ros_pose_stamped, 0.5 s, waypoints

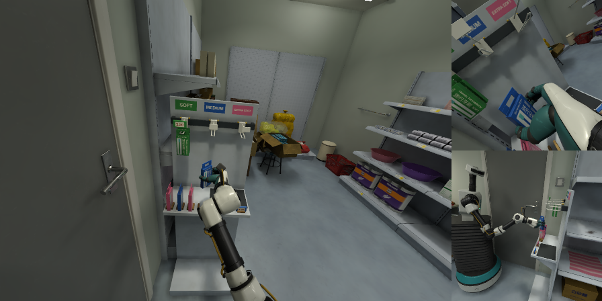R 687 -362 205, 91 29 -29, 30 -95 1, 50, tips 15 14 124, 24 79 125, 6 79 125, -10 43 56, -22 42 51. Base. Head -35 16. Camera 158 -57 602, 73 -54 -41, -56 -82 10
pose: {position: {x: 0.6867, y: -0.3618, z: 0.2051}, orientation: {x: -0.793, y: -0.126, z: -0.590, w: 0.086}}
gripper: {position: 0.0496}
thumb: {thumb_x: 0.0145, thumb_y: 0.0144, thumb_z: 0.1243}
index: {index_x: 0.0237, index_y: 0.0789, index_z: 0.1252}
middle: {middle_x: 0.0060, middle_y: 0.0791, middle_z: 0.1253}
ring: {ring_x: -0.0101, ring_y: 0.0430, ring_z: 0.0557}
little: {little_x: -0.0221, little_y: 0.0422, little_z: 0.0507}
base: {forward: 0.0000, left: 0.0000, turn_left: 0.000}
head: {pan: -0.603, tilt: 0.279}

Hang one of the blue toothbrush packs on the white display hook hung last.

pose: {position: {x: 0.6785, y: -0.3705, z: 0.2914}, orientation: {x: -0.791, y: 0.117, z: -0.593, w: -0.090}}
gripper: {position: 0.0349}
thumb: {thumb_x: 0.0153, thumb_y: 0.0293, thumb_z: 0.1223}
index: {index_x: 0.0236, index_y: 0.0707, index_z: 0.1245}
middle: {middle_x: 0.0065, middle_y: 0.0717, middle_z: 0.1232}
ring: {ring_x: -0.0102, ring_y: 0.0433, ring_z: 0.0556}
little: {little_x: -0.0217, little_y: 0.0422, little_z: 0.0506}
base: {forward: 0.0001, left: -0.0001, turn_left: 0.000}
head: {pan: -0.601, tilt: 0.279}
